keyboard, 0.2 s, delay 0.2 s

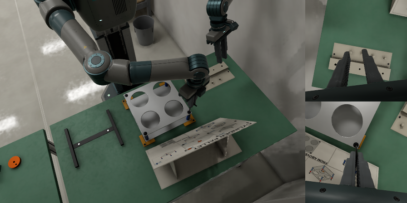R 113 831 444, 1 100 -1, 74 -1 67, 4. L 279 812 678, 23 94 -25, -72 0 -70, 29. Base. Camera 1013, -7 87 48, 100 7 0

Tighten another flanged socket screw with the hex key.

R> f4 e1 x4
